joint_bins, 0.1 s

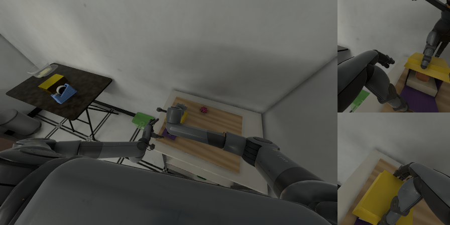R joints 40 21 -78 91 2 -82 107, 526 40 960, 9 8 -99, 95 -32 6, 96, tips 18 -25 116, 28 99 123, 6 99 123, -17 99 120. L joints 10 57 -72 116 124 57 -19, 419 136 920, 56 -56 -61, -81 -51 -28, 96, tips 17 13 121, 29 -106 123, 6 -107 124, -13 -40 66. Torso joints 858. Base. Camera 119 13 1599, 54 10 -84, 19 -98 0

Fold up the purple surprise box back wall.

128 129 130 129 132 129 125 245 128 128 128 128 128 128 128 128 128 128 128 128 126 125 128 127 128 131 127 255 128 128 128 128 128 128 128 128 128 128 128 128 128 128 128 128
